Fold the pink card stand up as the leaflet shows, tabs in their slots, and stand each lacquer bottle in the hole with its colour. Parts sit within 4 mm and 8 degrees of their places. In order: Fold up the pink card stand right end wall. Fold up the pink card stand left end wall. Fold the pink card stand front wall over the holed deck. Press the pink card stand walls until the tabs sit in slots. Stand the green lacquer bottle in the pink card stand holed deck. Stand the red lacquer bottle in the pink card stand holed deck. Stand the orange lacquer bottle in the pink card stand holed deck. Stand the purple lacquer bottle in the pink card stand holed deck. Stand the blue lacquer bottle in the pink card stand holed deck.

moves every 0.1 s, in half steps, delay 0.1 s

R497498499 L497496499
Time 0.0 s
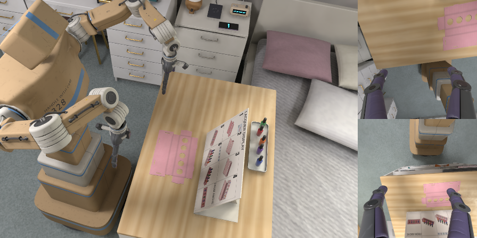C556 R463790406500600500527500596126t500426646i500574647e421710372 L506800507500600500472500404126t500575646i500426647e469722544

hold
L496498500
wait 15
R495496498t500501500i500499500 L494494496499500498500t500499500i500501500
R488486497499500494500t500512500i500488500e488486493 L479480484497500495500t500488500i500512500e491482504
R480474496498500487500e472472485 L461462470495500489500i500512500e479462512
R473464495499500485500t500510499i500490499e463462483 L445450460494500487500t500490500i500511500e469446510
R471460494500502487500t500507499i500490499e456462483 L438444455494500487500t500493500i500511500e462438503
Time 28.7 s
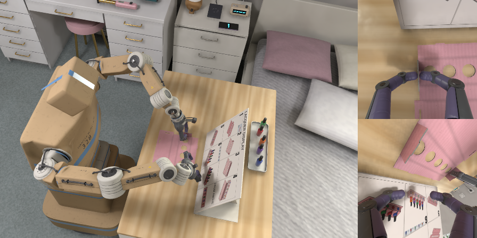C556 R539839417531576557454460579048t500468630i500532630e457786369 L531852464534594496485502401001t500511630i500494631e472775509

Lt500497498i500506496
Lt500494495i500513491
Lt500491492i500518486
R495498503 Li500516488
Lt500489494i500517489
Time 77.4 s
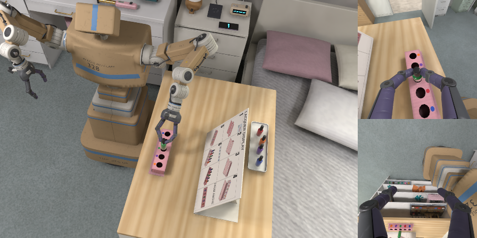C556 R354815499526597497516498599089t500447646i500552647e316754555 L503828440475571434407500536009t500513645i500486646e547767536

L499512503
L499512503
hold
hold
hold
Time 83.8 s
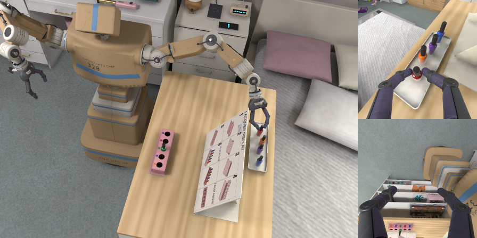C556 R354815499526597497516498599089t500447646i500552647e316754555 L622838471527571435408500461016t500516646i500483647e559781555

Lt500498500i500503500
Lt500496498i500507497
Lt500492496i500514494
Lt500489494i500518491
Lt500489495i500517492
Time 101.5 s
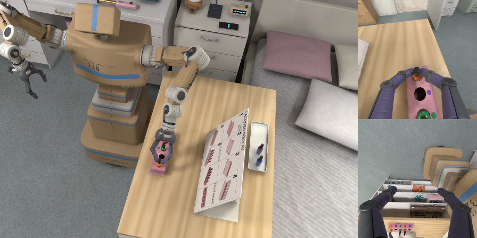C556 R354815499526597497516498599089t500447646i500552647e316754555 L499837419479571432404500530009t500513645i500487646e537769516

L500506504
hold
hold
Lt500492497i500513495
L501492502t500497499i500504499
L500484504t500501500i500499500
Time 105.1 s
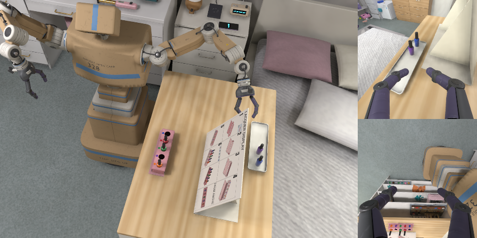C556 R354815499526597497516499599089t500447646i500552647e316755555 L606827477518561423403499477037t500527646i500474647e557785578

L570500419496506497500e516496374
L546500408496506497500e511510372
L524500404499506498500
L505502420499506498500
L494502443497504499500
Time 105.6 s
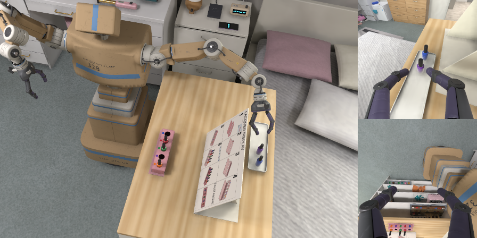C556 R354815499525597497516499599089t500447646i500552647e316755555 L620828455514561422402500482037t500527646i500474647e560785547

L491498464
L493496481497502499500
L494496492
hold
hold
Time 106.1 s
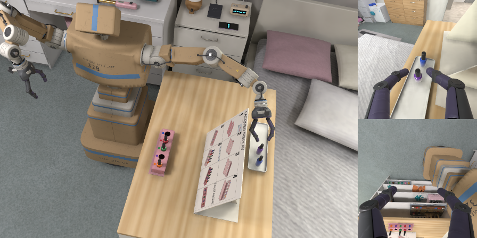C556 R354815499526597497516498599089t500447646i500552647e316754555 L618828448512560421401500485037t500527646i500474647e559788538

hold
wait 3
L499508498t500496500i500505500
L499522494
L498532492t500496500i500505500
L499534494t500496500i500505500
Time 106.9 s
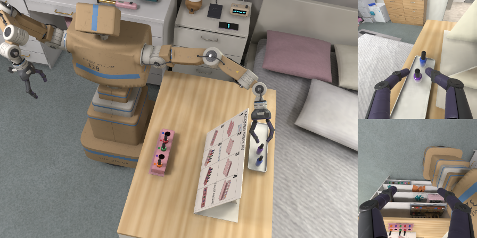C556 R354815499526597497516498599089t500447646i500552647e316754555 L619831447512560421401500485031t500524646i500477647e559790537

L500528496t500496500i500505500
L498520496t500496500i500505500
L497510499t500496500i500505500
Lt500496500i500505500
Lt500496500i500505500
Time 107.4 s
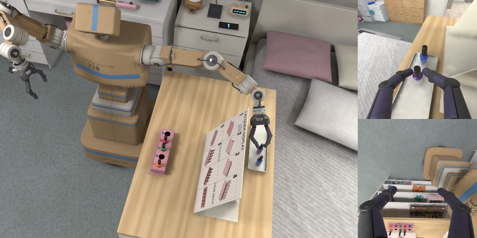C556 R354815499526597497516498599089t500447646i500552647e316754555 L619838445512560421401500485018t500518646i500484647e560794535

Lt500496500i500505500
Lt500501500i500501500
Lt500496499i500507497
Lt500492497i500514494
Lt500488495i500517492
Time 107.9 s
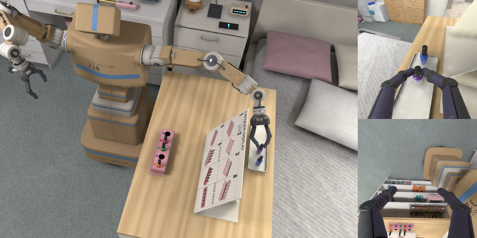C556 R354815499526597497516498599089t500447646i500552647e316754555 L619838445512560421401500485011t500515646i500487647e560794535

hold
Lt500488495i500517492
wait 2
L495496504
hold
L495494504
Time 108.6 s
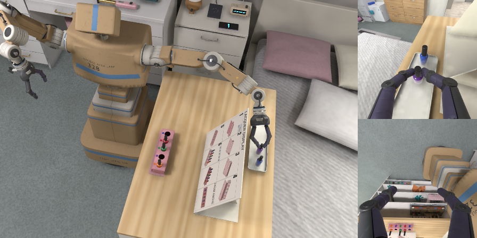C556 R354815499526597497516498599089t500447646i500552647e316754555 L619838445512560421401500485009t500514645i500488646e560794535

hold
hold
hold
L500468518500498500500
L505442538
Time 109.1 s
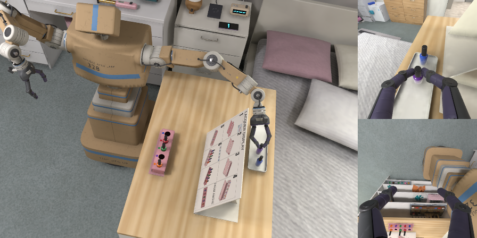C556 R354815499526597497516498599089t500447646i500552647e316754555 L619838445512560421401500485009t500514645i500488646e560794535

L512440570500494500500e499452552
L513462594500492500500e499454576
L495476605500492500500e492448597
L467486601500494500500
L437490589500494500500
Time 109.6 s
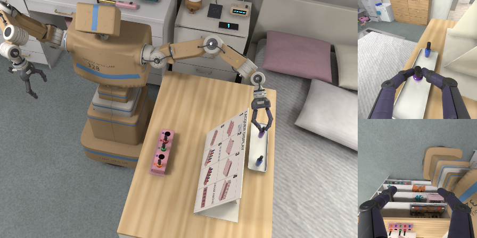C556 R354815499526597497516498599089t500447646i500552647e316754555 L620828465517560422402500479009t500514645i500488646e559782551

L414492575501494502500
L401492557
L396492546503498501500e453464572
L391490537e452470566
L390490529e464494567
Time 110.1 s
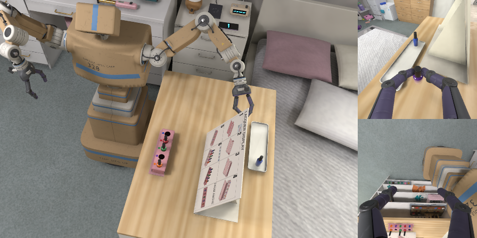C556 R354816499526597498516498599089t500447646i500552647e316754555 L598827481521560423404500474009t500514645i500488646e548769577

L387490519503508501500e486530571
L387492511502512499500e504556563
L387492497500516500500e516558541
L388492486501520502500e525552515
L395492471503526501500e536546487
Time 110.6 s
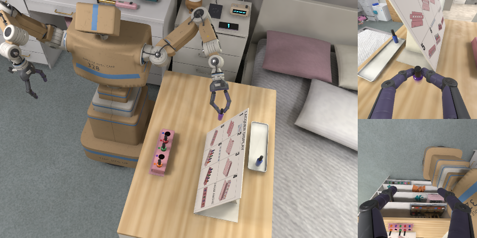C556 R354815499526597497516498599089t500447646i500552647e316754555 L569825484515559421402500481009t500514645i500488646e545777593

L398494459502530499500e536528465
L405494446500532500500e534508446
L408494438500532500500e533496431
L415496430500530500500
L422496422500528500500
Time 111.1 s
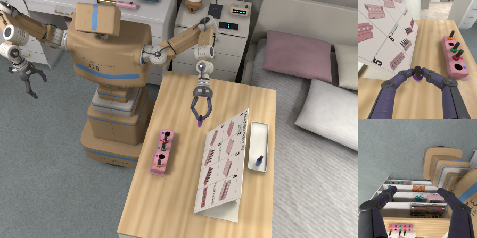C556 R354815499525597497516498599089t500447646i500552647e316754555 L544825471495560421400500507009t500514645i500488646e553783584

L430496416498526501500
L436496414498522501500
L441496406498520501500
L447496406497516499500
L445496409497512499500e489498392
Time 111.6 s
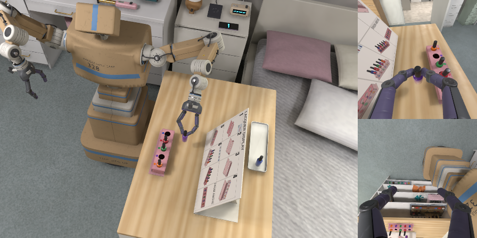C556 R354815499525597497516499599089t500447646i500552647e316754555 L527825448478561424404500527009t500514645i500488646e560784557

L438498419498506501500e471470405
L420500437
L405502455
L414502479497498499500
L436502496
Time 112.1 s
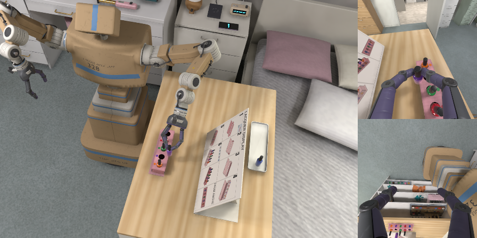C556 R354815499525597497516499599089t500447646i500552647e316754555 L508826430475561424405500531009t500514645i500488646e553776534

L462498503498498501500
L478496504
hold
hold
L499498503
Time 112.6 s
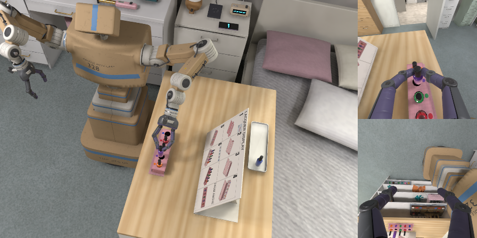C556 R354815499526597497516498599089t500447646i500552647e316754555 L501827430477560424404500529009t500514645i500488646e547771529

hold
hold
hold
Lt500488495i500516493
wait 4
L501496502
hold
hold
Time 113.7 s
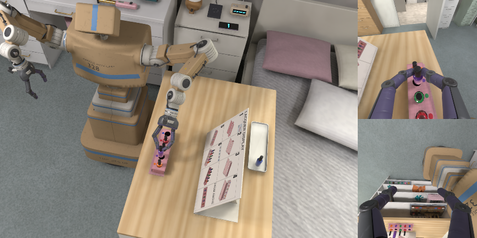C556 R354815499526597497516498599089t500447646i500552647e316754555 L501827430477560424404500529009t500514645i500488646e547771529

hold
L503500501
L506504499
L505506502
L502508504
L499510503
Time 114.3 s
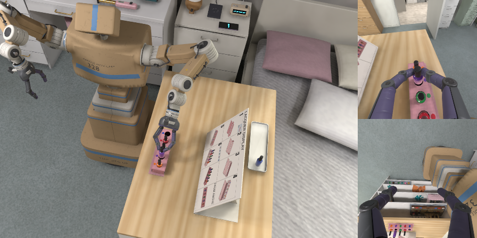C556 R354815499526597497516498599089t500447646i500552647e316754555 L502828430476560424404500529009t500514645i500488646e548772529

L499510503
L499506503
hold
hold
hold
L499508503
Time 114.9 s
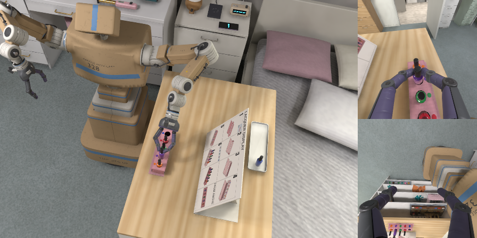C556 R354815499526597497516498599089t500447646i500552647e316754555 L502831430476560424404500529009t500514645i500488646e549774529

L499520503
L499528503
L499528503
L499520503
L499514503
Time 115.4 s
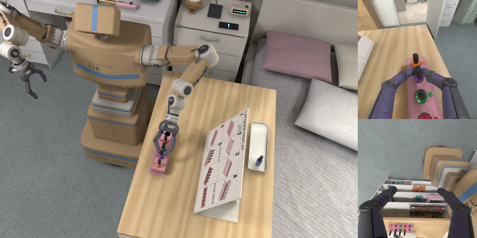C556 R354815499526597497516498599089t500447646i500552647e316754555 L502837430477560424404500529009t500514645i500488646e549776527

hold
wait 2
Lt500494498i500508497
L499494503t500499500i500501500
L500486504t500502500i500498500
L500474509t500504500i500496500
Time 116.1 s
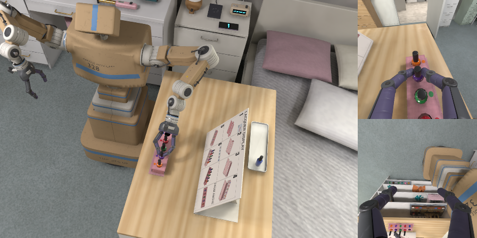C556 R354815499526597497516498599089t500447646i500552647e316754555 L502839430476560424404500529011t500515646i500487647e550777526

L502452513t500511500i500489500
L510436515t500512500i500487500
L536444509496502500500t500507500i500490500
L564466504494506501500
L579486515493506504500
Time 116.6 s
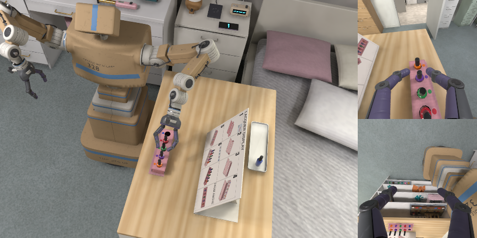C556 R353815499526597497516498599089t500447646i500552647e316754555 L505828432476559423405500530036t500527646i500475647e551775533

L578488533492504502500
L566490548492502502500e536556565
L553492563494500501500e514510580
L545494574496496500500e501480593
L547498588497492499500
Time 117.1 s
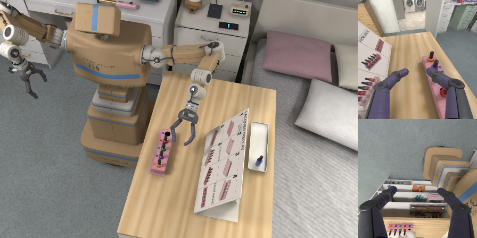C556 R354815499526597497516498599089t500447646i500552647e316754555 L523825440472553420406500534037t500527646i500473647e561788549

L551498595496488502500
L557498599498484501500
L562498595498480501500
L570498588500474500500
L576496583500470500500e462506590
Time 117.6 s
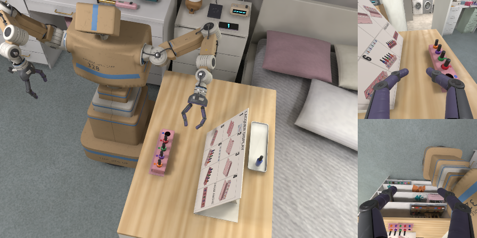C556 R354815499526597497516498599089t500447646i500552647e316754555 L537825463481550416403500522037t500527646i500473647e556784578

L583496575500466500500e463512576
L588498566500464500500
L594498552500464500500
L601498542502466499500
L605500529502472499500
